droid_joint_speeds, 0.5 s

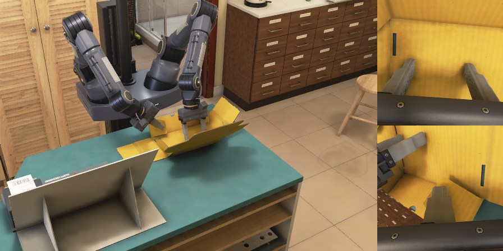R joints -4 38 -3 103 39 46 -28, 464 -45 937, 0 70 -71, 0 -71 -70, 0. L joints -12 45 8 97 -50 40 54, 530 79 897, 27 0 -96, 1 -100 0, 69. Torso joints 518. Base. Camera 1795 -643 1884, -74 40 -54, 47 88 2

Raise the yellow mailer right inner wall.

[0.01, -0.08, -0.30, -0.29, -0.50, 0.32, 0.17, 0.70, 0.00, 0.00, 0.00, 0.00, 0.00, 0.00, 0.00, 0.37, 0.000, 0.000, 0.000, 0.000]
